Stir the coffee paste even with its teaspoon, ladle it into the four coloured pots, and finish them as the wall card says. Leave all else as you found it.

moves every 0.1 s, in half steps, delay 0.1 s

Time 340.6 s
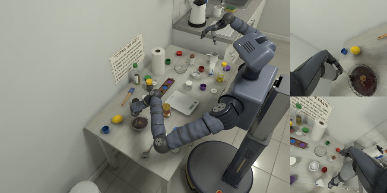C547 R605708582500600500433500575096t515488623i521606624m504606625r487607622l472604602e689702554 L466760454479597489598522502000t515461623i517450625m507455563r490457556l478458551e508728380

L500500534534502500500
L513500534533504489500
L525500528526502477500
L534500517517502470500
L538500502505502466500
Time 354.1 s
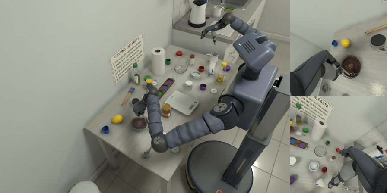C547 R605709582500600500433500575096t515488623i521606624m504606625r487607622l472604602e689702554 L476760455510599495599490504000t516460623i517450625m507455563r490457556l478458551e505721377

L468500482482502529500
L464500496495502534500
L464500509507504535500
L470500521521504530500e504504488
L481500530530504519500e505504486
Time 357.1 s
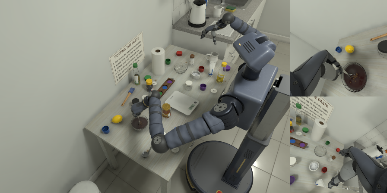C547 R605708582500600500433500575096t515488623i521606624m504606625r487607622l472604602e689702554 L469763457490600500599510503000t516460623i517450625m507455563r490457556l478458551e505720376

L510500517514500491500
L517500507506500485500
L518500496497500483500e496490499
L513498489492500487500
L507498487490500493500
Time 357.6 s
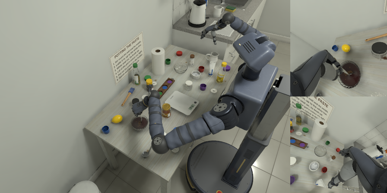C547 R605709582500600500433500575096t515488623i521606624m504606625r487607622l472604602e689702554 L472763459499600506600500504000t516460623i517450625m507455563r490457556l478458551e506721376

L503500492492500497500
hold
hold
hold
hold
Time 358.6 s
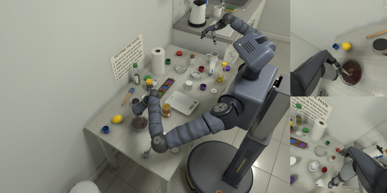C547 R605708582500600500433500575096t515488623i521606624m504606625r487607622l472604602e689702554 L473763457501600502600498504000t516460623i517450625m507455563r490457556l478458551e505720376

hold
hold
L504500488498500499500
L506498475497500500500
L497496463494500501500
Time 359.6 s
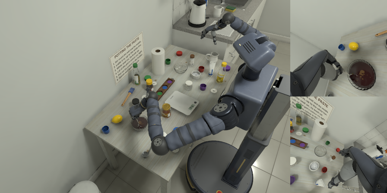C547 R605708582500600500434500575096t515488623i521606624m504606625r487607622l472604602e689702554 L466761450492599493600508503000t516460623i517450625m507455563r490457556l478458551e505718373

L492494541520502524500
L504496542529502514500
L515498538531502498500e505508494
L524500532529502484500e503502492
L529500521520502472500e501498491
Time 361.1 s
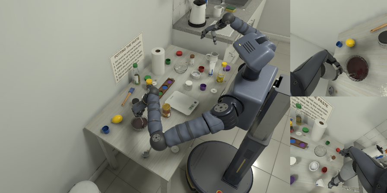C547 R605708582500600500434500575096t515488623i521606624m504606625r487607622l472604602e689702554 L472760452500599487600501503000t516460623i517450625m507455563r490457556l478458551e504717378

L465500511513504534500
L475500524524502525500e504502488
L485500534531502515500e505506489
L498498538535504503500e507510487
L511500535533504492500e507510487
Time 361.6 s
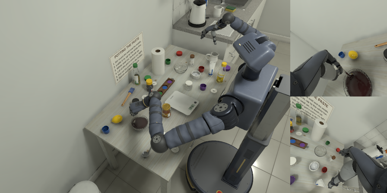C547 R605708582500600500433500575096t515488623i521606624m504606625r487607622l472604602e689702554 L465760458478597504597522504000t516460623i517450625m507455563r490457556l478458551e505718376

L522500528527502480500e504504488
L530500519519502470500
L536502504506502465500
L536500491493502465500
L527500480482502474500
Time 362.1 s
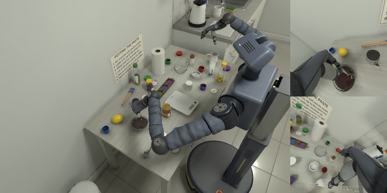C547 R605708582500600500433500575096t515488623i521606624m504606625r487607622l472604602e689702554 L473760463501598520600498504000t516460623i517450625m507455563r490457556l478458551e505719374

L515502472473504486500
L497508470472502505500
L480512476477502518500
L473510486485502524500
L474506496494500525500
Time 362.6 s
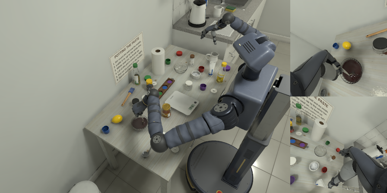C547 R605708582500600500434500575096t515488623i521606624m504606625r487607622l472604602e689702554 L473762456501600499600499503000t516460623i517450625m507455563r490457556l478458551e504718376

L481502506506500519500
L489500515516500512500
L500500517517500500500
L511500515514500491500e501498496
L516500504506500485500e498492499
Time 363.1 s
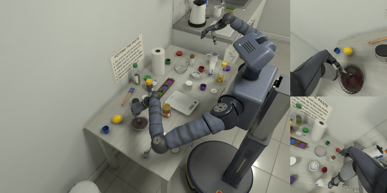C547 R605708582500600500433500575096t515488623i521606624m504606625r487607622l472604602e689702554 L470763459492599507600508504000t516460623i517450625m507455563r490457556l478458551e505719375

L519500494496502485500
L511500485487502491500
L498498482483500500500
L488500486486500509500
L484500496494500515500
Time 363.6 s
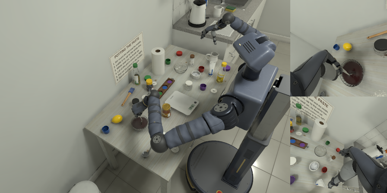C547 R605708582500600500433500575096t515488623i521606624m504606625r487607622l472604602e689702554 L472763456498600500600502504000t516460623i517450625m507455563r490457556l478458551e504717376

L485500507506500516500
L492500514515500511500
L501500516516500499500
L509500514513500489500
L516500504504500484500
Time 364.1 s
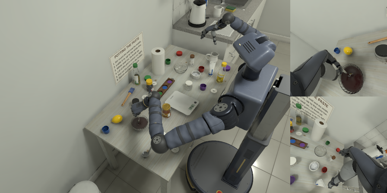C547 R605708582500600500433500575096t515488623i521606624m504606625r487607622l472604602e689702554 L470763459492599507600508504000t516460623i517450625m507455563r490457556l478458551e505718375

L519498494496500482500
L513498489491502489500
L505500489489502495500
L501500491
hold
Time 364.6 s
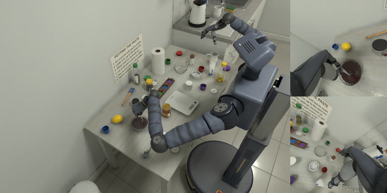C547 R605708582500600500433500575096t515488623i521606624m504606625r487607622l472604602e689702554 L473763457502600502600498503000t516460623i517450625m507455563r490457556l478458551e505718376

hold
hold
hold
hold
hold
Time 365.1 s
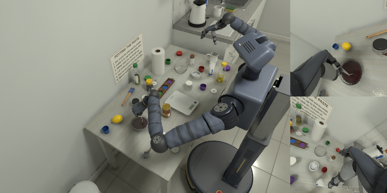C547 R605708582500600500433500575096t515488623i521606624m504606625r487607622l472604602e689702554 L473763457502600502600498503000t516460623i517450625m507455563r490457556l478458551e504718376

hold
hold
hold
L496500499500498497500
L487500498502498494500
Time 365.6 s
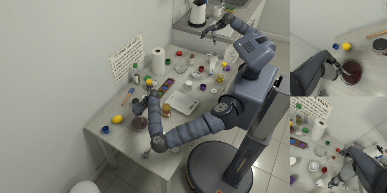C547 R605708582500600500433500575096t515488623i521606624m504606625r487607622l472604602e689702554 L473763457502600502600498503000t516460623i517450625m507455563r490457556l478458551e504718376

L474500496505496486500
L463502493507494480500
L455506490508490476500
L453508486510486473500e495490504
L454512482509482470500
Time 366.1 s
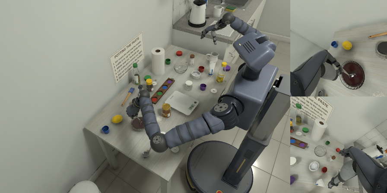C547 R605708582500600500433500575096t515488623i521606624m504606625r487607622l472604602e689702554 L465764455518598508598481509000t516460623i517450625m507455563r490457556l478458551e504717376

L458514477505478469500
L466520475504476471500
L473524473504476474500
L477528471502476477500
L479528470501478478500
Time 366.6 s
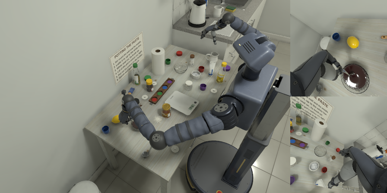C547 R605708582500600500434500575096t515488623i521606624m504606625r487607622l472604602e689702554 L456769449541589519585455527000t516460623i517450625m507455563r490457556l478458551e503717379

L485528469501480481500
L488528469502482484500
L490528473501484486500
L492528477499486487500
L494524481499488487500t507471485
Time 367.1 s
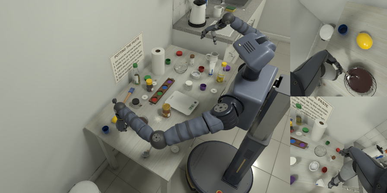C547 R605708582500600500433500575096t515488623i521606624m504606625r487607622l472604602e689702554 L453776442551581528571442540000t516460623i517450625m507455563r490457556l478458551e504718381

L497520483500490490500
L498512489499494494500
L499508492498498496500t505478490i505522488
Lt501492497i501508497
Lt500501500i500499500
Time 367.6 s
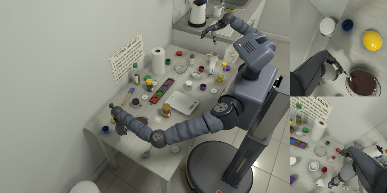C547 R605708582500600500434500575096t515488623i521606624m504606625r487607622l472604602e689702554 L452779439555578530564437544000t516460623i517449625m507455563r490457556l478458551e504720383

Lt500502500i500498500
Lt500503500i500497500
Lt500503500i500497500
Lt500513501i499486500m500502503r500502503l501501504
Li499486500m500503505r500503504l500501503
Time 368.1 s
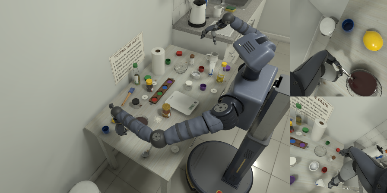C547 R605708582500600500433500575096t515488623i521606624m504606625r487607622l472604602e689702554 L452780439555578530564437544000t515465623i517444625m507455563r490457556l478459551e504720383

Lt500508501i499489500m500500506r500502506l501502506
Lm500500504l500500503
Lm500499505l500500503
Lm500500505r500500502l500500502
Lm500500502r500500502
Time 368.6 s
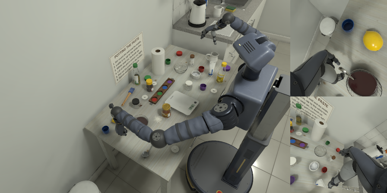C547 R605708582500600500433500575096t515488623i521606624m504606625r487607622l472604602e689702554 L452780439555578530564438544017t515476625i515431625m507457571r490460563l478460557e504720383

L495496496m500500502r500500502
L489490495r500500502l501500501
L480482490500498500500
L475472487
L476462485496498502500
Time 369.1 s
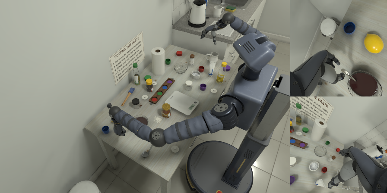C547 R605708582500600500434500575096t515488623i521606624m504606625r487607622l472604602e689702554 L449777437555578530564437545017t515476625i515431625m507457574r490460566l479460559e503718384

L479452488490496503500
L492446494484496506500
L508442503480498510500
L529448508481512513500e497478480
L545456510483528517500
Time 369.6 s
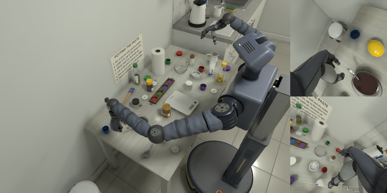C547 R605709582500600500433500575096t515488623i521606624m504606625r487607622l472604602e689702554 L447764436549584522567447553017t515476625i515431625m507457574r490460566l479460559e501712385

L562466510488546521500
L576474511494558525500
L583476511498566526500
L583476511504568525500
L585478509507568525500
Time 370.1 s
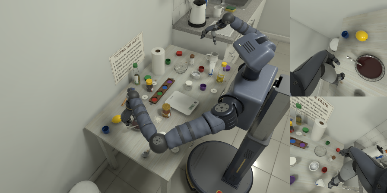C547 R605708582500600500433500575096t515488623i521606624m504606625r487607622l472604602e689702554 L465756438532594495594469516017t515476625i515431625m507457574r490460566l479460559e503710371

L586478508508568523500
L586476508512570521500e528474427
L581478507516568519500
L575480505517562517500
L564482504515552513500
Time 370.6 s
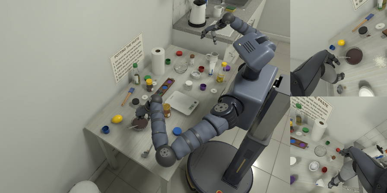C547 R605708582500600500433500575096t515488623i521606624m504606625r487607622l472604602e689702554 L486750439507600493589491455017t515476625i515431625m507457574r490460566l479460559e510705352

L545486503511538508500
L528492503509524504500
hold
hold
L500500500
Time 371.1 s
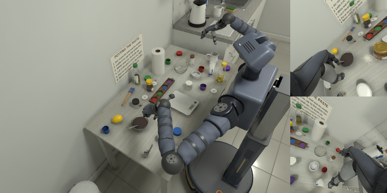C547 R605708582500600500433500575096t515488623i521606624m504606625r487607622l472604602e689702554 L494748440499600500576501434017t515476625i515431625m507457574r490460566l479460559e516702343

hold
B500500499
B500500489
B500500472
R503500502 L500500503500502500500 B500500453
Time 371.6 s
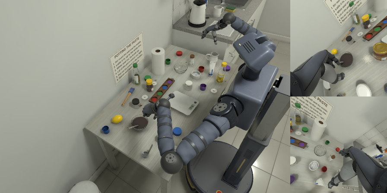C547 R607708582500600500435500576096t515488623i521606624m504606625r487607622l472604602e690702554 L494748442500600500574500433017t515476625i515431625m507457574r490460566l479460559e515702343

B500500443
L502498504 B500500441
R503500500 B500500448
R500498497 B500500462
B500500481
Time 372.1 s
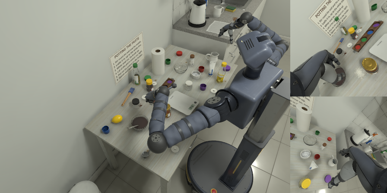C547 R639709584500600500451500587096t515488623i521606624m504606625r487607622l472604602e713703540 L500748469500600500559500419017t515476625i515431625m507457574r490460566l479460559e501702367

R496498499
R496500499 L498502496
hold
hold
hold
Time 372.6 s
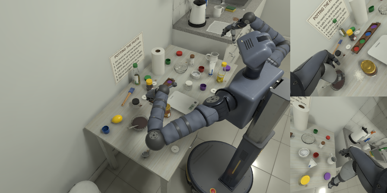C547 R641708583500600500453500588096t515488623i521606624m504606625r487607622l472604602e717702537 L500748471500600500558500418017t515476625i515431625m507457574r490460566l479460559e499701371

hold
hold
hold
Lt499502500i500496501m499500502
Lt499512502i500488502m499499516
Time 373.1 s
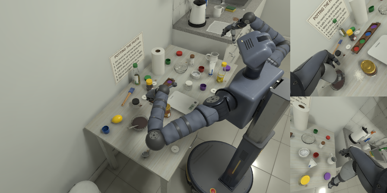C547 R641709583500600500453500588096t515488623i521606624m504606625r487607622l472604602e717702537 L500748471500600500558500418017t515476625i515431625m507457574r490460566l479460559e500701370

Lt500525501i504474501m498481539
Lt501529499i505474499m499448546
Lt501524497i506479497m501445531
Lt500513497i505489497
Lm501481499
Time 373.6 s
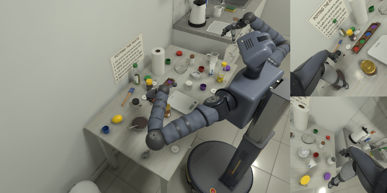C547 R641709583500600500453500588096t515488623i521606624m504606625r487607622l472604602e717702537 L500748471500600500558500418093t516509624i521397625m505406626r490460566l479460559e500701371

Lm500491499
Lt500499500i501501500m500501499
L506502505500502500500t500490501i500508500m500512500
L516504512500506500500t500485501i500508499m500512500
L534508525500510500500t500486501i500506499m500512500
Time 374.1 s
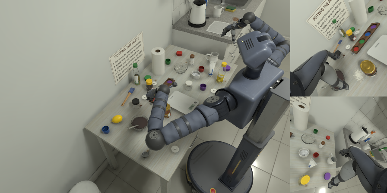C547 R641709583500600500453500588096t515488623i521606624m504606625r487607622l472604602e717702537 L501748471500600500557500418086t515505624i523405627m506403625r490460566l479460559e499702371

L552512537500516500500t500495500m500505500
L567516551500520500500t500496500i500504500m500504500
L577518558500524500500
L582520561500524500500i500504500
L582520561500526500500t500496500i500501500m500503500
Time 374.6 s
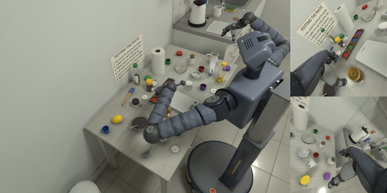C547 R641709583500600500453500588096t515488623i521606624m504606625r487607622l472604602e717702537 L517752483500600500542500409068t515494624i523411626m506412625r490460566l479460559e496710384

L582520561500526500500t499500500i500501500m500501500e497534586
L582520561500526500500
L582520561500524500500t500501500
L583520560500524500500
L583520560501526498500
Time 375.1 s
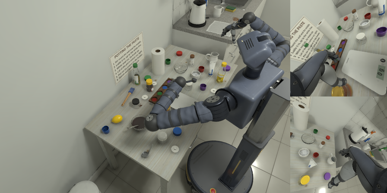C547 R641709583500600500453500588096t515488623i521606624m504606625r487607622l472604602e717702537 L539757499500600500520500402066t515493625i523413626m506413625r490460566l479460559e496720408

L580518560501526498500e524522584
L580520560500524500500e528518584
L582520561500524500500e534516586
L583518560500526500500
L581518559503526500500
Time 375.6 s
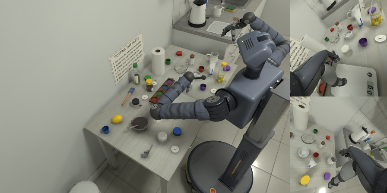C547 R641709583500600500453500588096t515488623i521606624m504606625r487607622l472604602e717702537 L561763516500600499497499400066t515493625i523413626m506413625r490460566l479460559e504726431

L580520560503526500500
L582520561501524498500
L582518561500524500500
L583520560500524500500e554498569
L578522556501524498500
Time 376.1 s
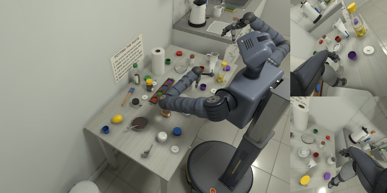C547 R641709583500600500453500588096t515488623i521606624m504606625r487607622l472604602e717702537 L583768532499600499474499404066t515493625i523413626m506413625r490460566l479460559e517729451

L571524551501522498500
L554526541503518500500
L538528530502512501500
L519524514500506500500
L506518505
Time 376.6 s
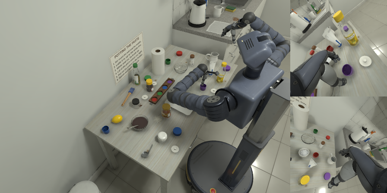C547 R641709583500600500453500588096t515488623i521606624m504606625r487607622l472604602e717702537 L598775543499600500458499409066t515493625i523413626m506413625r490460566l479460559e530730464

L500510500501500498500
hold
L498500499
hold
hold
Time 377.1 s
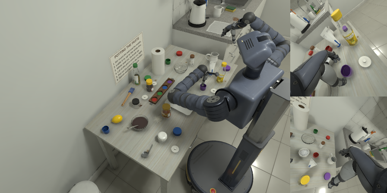C547 R641709583500600500453500588096t515488623i521606624m504606625r487607622l472604602e717702537 L599777543500600500458500409066t515493625i523413626m506413625r490460566l479460559e532731464

L500504500
L500510500
L500522500
L500532500
L503542500
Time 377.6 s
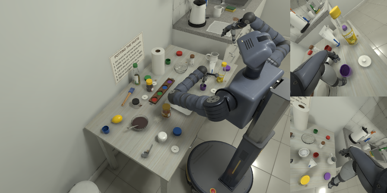C547 R641709583500600500453500588096t515488623i521606624m504606625r487607622l472604602e717702537 L598780543500600500458500409066t515493625i523413626m506413625r490460566l479460559e532732463

L503546500
L500542500
L500536500
L500524500
L500514500
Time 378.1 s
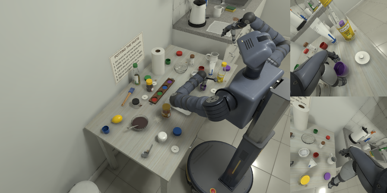C547 R641709583500600500453500588096t515488623i521606624m504606625r487607622l472604602e717702537 L599791543500600500458500409066t515493625i523413626m506413625r490460566l479460559e535737462

L500506500
hold
hold
Lt500494500i500506500m500507500
Lt500489500i500511500m500512500
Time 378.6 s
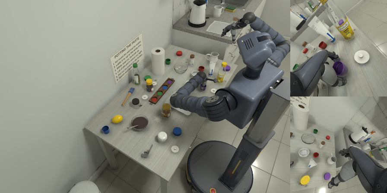C547 R641709583500600500453500588096t515488623i521606624m504606625r487607622l472604602e717702537 L599792543500600500458500409065t515493625i523413626m506413625r490460566l479460559e535738461

Lt500489500i500511500m500512500
Lt500498500i500501500m500501500
Lt501488498i500504499m500505498r500500498l500500499
Lt502475495i499510498m500511497r500500497l500500497
Lt502468491i499516497m500516495r500500497
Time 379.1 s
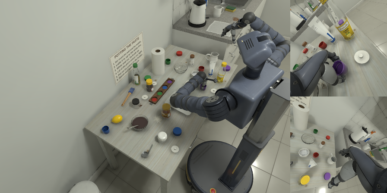C547 R641709583500600500453500588096t515488623i521606624m504606625r487607622l472604602e717702537 L599792543500600500458500409044t516482624i523423625m506423625r490460565l479460559e535738461

Lt502472492i499514497r500500497l501500498
L498496499i499516497m500517495r500500497l501499498
L498490499t501475494i499514498m500515496r500500497l500499498e495490504
L498480499t501478495i499512498m500513497r500500497l500500498e492486504
L498468496t501480496i499510499m500511498r500499497l500500498e489484505
